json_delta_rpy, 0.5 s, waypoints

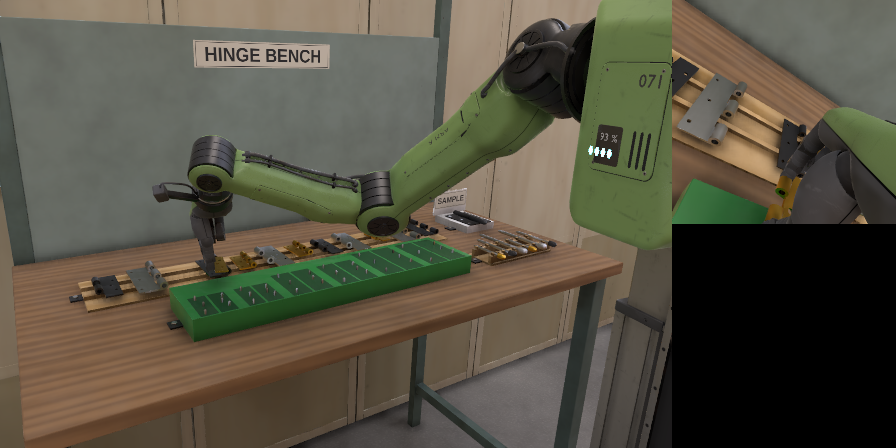R 476 -533 83, -6 -1 -100, -2 -100 1, 22, tips 15 21 124, 15 72 125, 6 45 63, -10 43 57. Base. Camera 586 391 431, -34 -89 -29, -93 36 2

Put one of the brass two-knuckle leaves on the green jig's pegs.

{"arm": {"position": {"x": -1.7, "y": 1.9, "z": 3.0}, "rotation": {"roll": 0.0, "pitch": -0.2, "yaw": 0.0}, "grip": 0.08, "thumb": {"thumb_x": 2.7, "thumb_y": 28.1, "thumb_z": -8.5}, "index": {"index_x": 4.1, "index_y": -28.2, "index_z": -9.1}, "middle": {"middle_x": 0.0, "middle_y": -0.5, "middle_z": 0.6}, "ring": {"ring_x": 0.0, "ring_y": 0.0, "ring_z": 0.6}}, "base": {"forward": -68.7, "left": -6.8, "turn_left": 11.6}}
